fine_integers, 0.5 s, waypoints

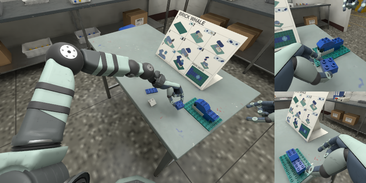R 470 -275 952, 14 70 -70, 98 -20 0, 28, tips 12 11 104, 13 67 105, 5 37 62, -8 34 55. L 499 -43 870, -50 -50 -70, -71 70 1, 17, tips 13 -18 104, 13 -59 105, 5 -37 56, -8 -35 50. Base. Camera 127 24 1332, 62 21 -76, 32 -95 0
46958,-27505,95177,-19439,-15968,-8223,2776,1225,1137,10435,1262,6692,10501,533,3655,6196,-826,3376,5536,49905,-4322,87038,9200,-21962,3784,1680,1262,-1837,10400,1277,-5883,10513,522,-3672,5597,-846,-3501,5014,0,0,0

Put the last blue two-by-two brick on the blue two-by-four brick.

46960,-27581,95134,-19518,-15915,-8180,2763,1216,1131,10433,1186,6720,10490,531,3673,6135,-824,3386,5502,49912,-16800,90162,10315,-21587,4160,255,1279,-2158,10356,1264,-5401,10450,519,-3673,5587,-844,-3507,5003,-17,29,5
